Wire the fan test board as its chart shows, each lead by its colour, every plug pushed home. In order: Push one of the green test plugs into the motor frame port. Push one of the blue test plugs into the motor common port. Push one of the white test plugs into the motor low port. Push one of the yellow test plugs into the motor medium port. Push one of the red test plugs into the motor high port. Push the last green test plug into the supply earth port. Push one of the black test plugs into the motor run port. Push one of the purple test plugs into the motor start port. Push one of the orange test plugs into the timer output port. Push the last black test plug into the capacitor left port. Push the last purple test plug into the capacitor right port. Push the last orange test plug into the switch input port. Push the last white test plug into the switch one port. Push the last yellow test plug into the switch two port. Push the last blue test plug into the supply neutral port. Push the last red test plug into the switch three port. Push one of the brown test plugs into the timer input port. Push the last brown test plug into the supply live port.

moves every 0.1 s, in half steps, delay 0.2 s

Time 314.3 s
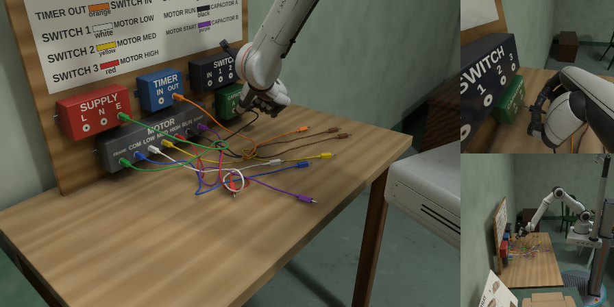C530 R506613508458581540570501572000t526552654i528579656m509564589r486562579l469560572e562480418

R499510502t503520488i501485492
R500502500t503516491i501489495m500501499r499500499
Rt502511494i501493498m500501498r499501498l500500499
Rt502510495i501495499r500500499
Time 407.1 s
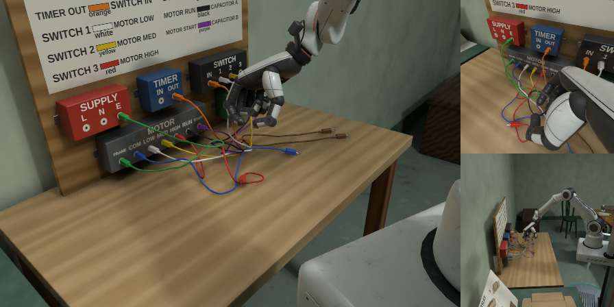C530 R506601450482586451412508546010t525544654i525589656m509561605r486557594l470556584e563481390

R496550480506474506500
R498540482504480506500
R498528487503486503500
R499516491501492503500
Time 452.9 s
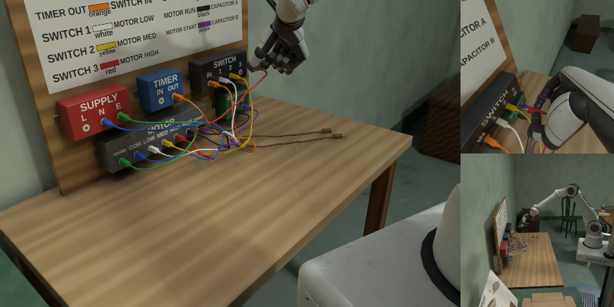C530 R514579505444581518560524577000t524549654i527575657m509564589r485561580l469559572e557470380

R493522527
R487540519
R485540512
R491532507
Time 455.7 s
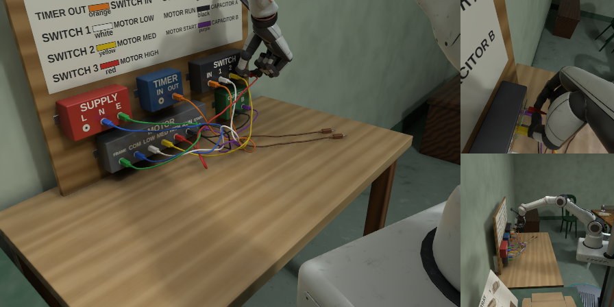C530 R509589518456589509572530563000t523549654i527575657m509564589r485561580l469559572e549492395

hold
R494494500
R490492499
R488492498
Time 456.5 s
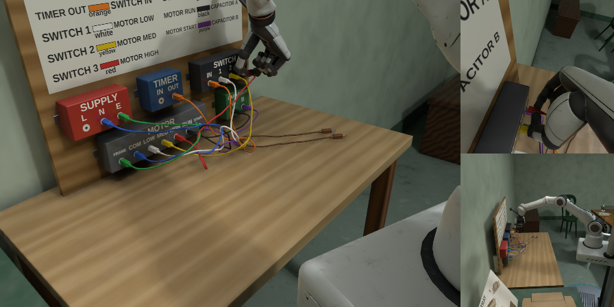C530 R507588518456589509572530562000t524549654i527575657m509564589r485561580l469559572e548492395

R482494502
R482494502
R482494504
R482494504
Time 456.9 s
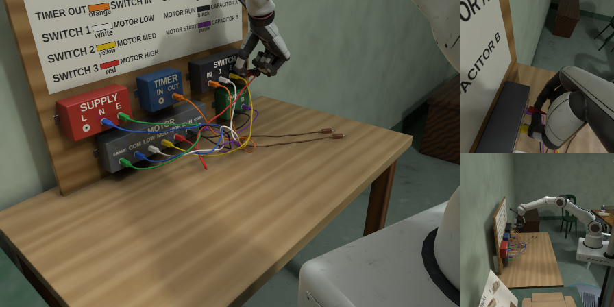C530 R507588518456589509572530562000t523550654i527576657m509564589r485561580l469559572e548493395

R479494505
R482494504501498498500
R482492502
hold
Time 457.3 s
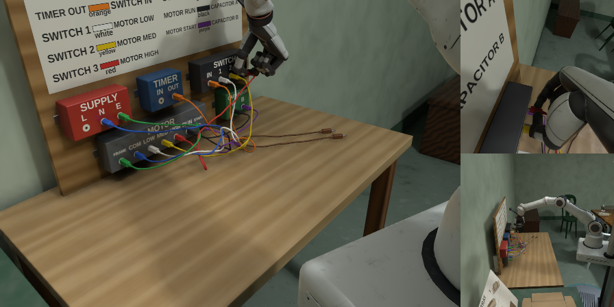C530 R506588519456589509572530562000t521550653i527576657m509564589r485561580l469559572e547495396

hold
R489494501t503511496i502488494
R496496501t500499500i500499500
Ri500501500
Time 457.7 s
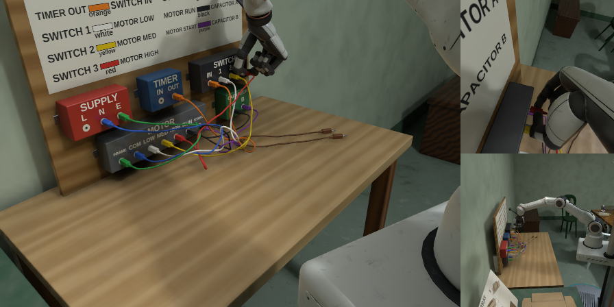C530 R506588520456589509572530562000t520550653i527576657m509564589r485561580l469559572e547495396

Rt501498500
Rt500498500i500500499
Rt500497500i500501499
Rt501492500i498511498m500498506r500497504l500500503
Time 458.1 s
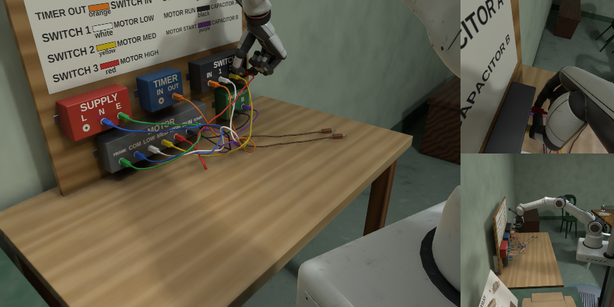C530 R505588520456589509572529563002t521548653i526580658m509564589r485561580l469559572e547495396

R501498496t502494501i498512498m500499508r501496505l500498504
R506492496t503498501i498508499m500500508r500498508l501497508
R510484495t503502501i500501500m500500509r500499505
R518476489i500498500m500499507r500500504l501500504
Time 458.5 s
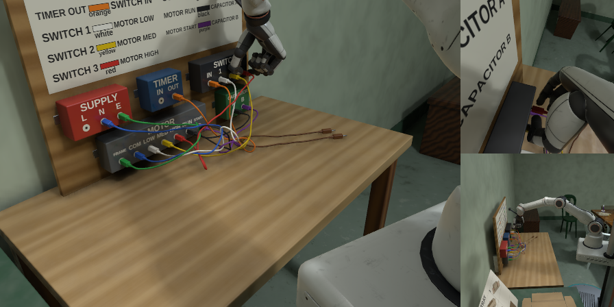C530 R505587520456589509572529563014t522542654i524591656m509563597r486557586l469557577e547494395

R522472484m500500503r500500503l501500502
R525474481m500500503r500500503l500500503
R524478481r500500503
R517486487r500500503l500500502
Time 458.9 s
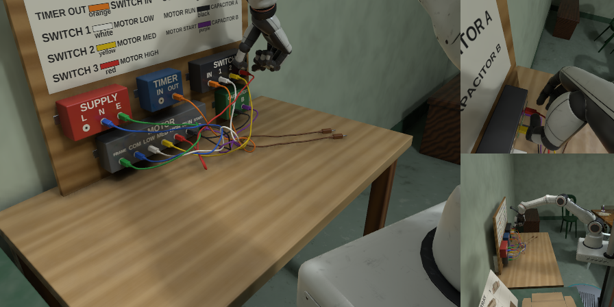C530 R509582517456589509572529563011t524544655i525590656m509562603r486557591l470556583e549488393

hold
hold
hold
R492504504503498503500
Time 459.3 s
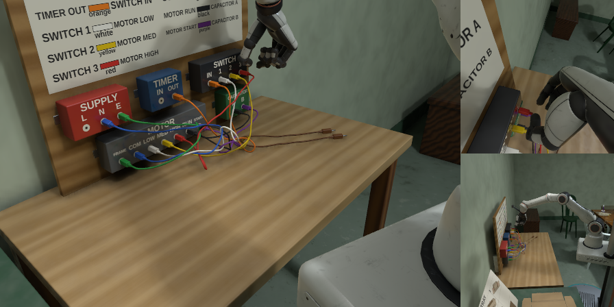C530 R512581516456589509572529563010t524544655i525590656m509562605r486557594l469556584e550486391

R483512507506496506500
R480518510506496508500
R482514511506496506500
R487514508505496504500
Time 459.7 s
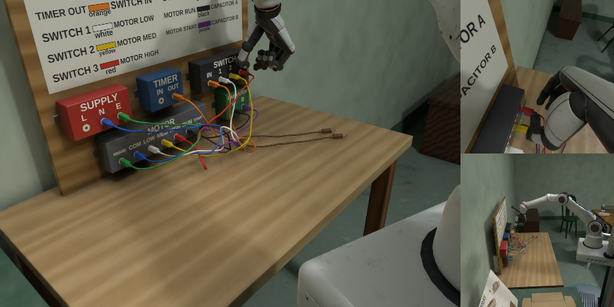C530 R508584517453588510569530565010t524544655i525590656m509562605r486557594l469556584e550487392

R492518504
R497514501
R500506500
hold
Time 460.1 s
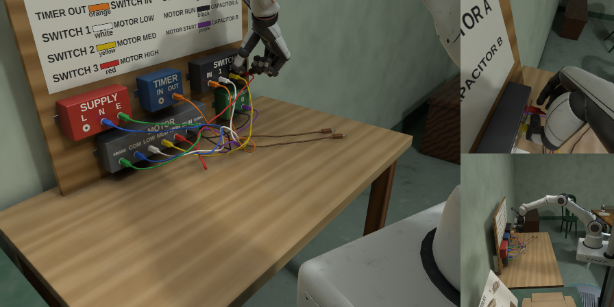C530 R506587519451587511568530567010t524544655i525590656m509562605r486557594l469556584e549490394

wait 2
Rt500504500i501495500
hold
Rt500504500i501495500
Rt500503500i500495500
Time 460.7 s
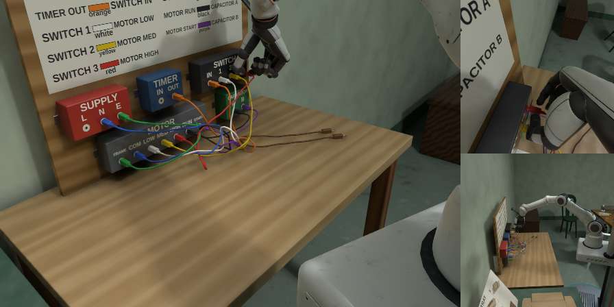C530 R506588519451586511568530567007t525546655i525587657m509562605r486557594l469556584e549490394

Ri500495500
Rt500503500i500495500
Rt500498500i501495500
Rt500503498i500497498
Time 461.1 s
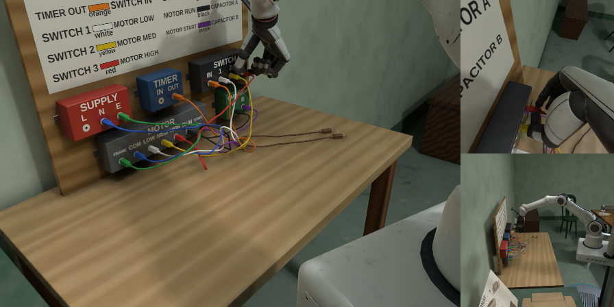C530 R506588519451586511568530567001t524549655i526581657m509562605r486557594l469556584e549490394

Rt501511494i502490494m500500496r500500497l501500497
Rt502519491i503484490m500499495r500500496l501501496
Rt503520490i504482489r500500496
Rt503521490i504481489m500500495r500500496l501501496
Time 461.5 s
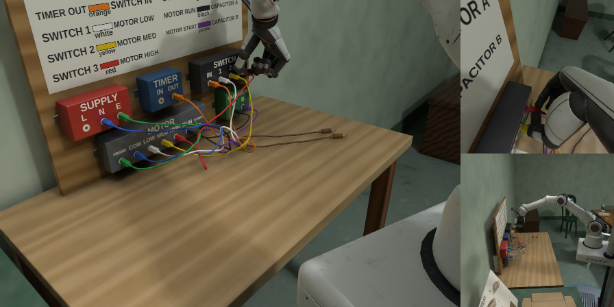C530 R506588519451586511568530567000t524551654i526579656m509562603r486557592l470556583e549490394

Rm500500495r500500496
Rm500500496r500501496l501501497
Rm500500496r500501496l500501497
Rm500500496r500501496l500501497
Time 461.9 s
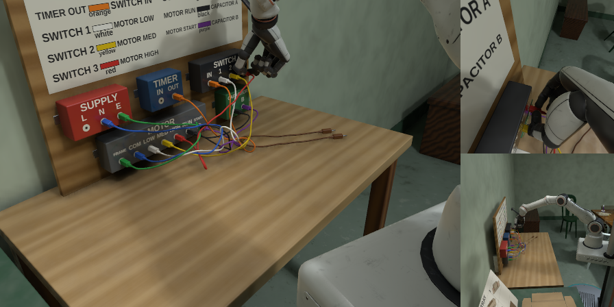C530 R506588519451587511568530567000t524551654i526579656m510562597r486557587l470557578e549490394

Rm500500496r500501496l500501497
R501498498m500501497l500501497
R499498497m500501497r499502498
R496496499
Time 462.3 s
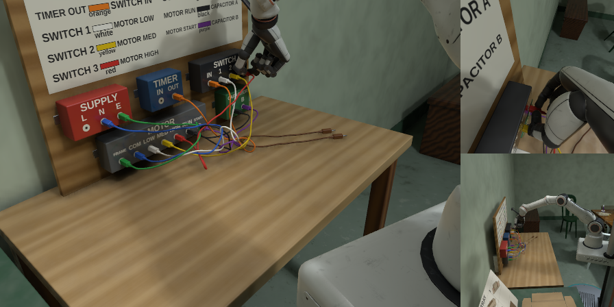C530 R506588519451587511568530567000t524551654i526579656m510562592r486559582l470559574e549490394

R494496500m500502499r499502498l500500499
R494496500
R492496499
R489496501
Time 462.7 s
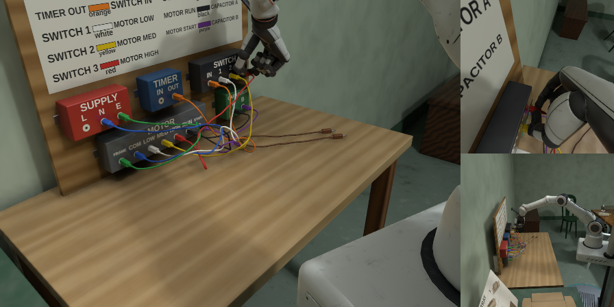C530 R506588519451587511568530567000t524552654i526579656m510564589r485561579l469559572e549490394

hold
R489496502
R489496502
R489496502
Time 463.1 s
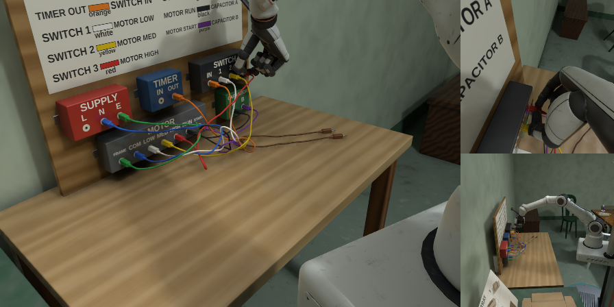C530 R505588519451586511568530567000t524552654i526579656m510564589r485561579l469559572e549491394

hold
R486496504
hold
hold
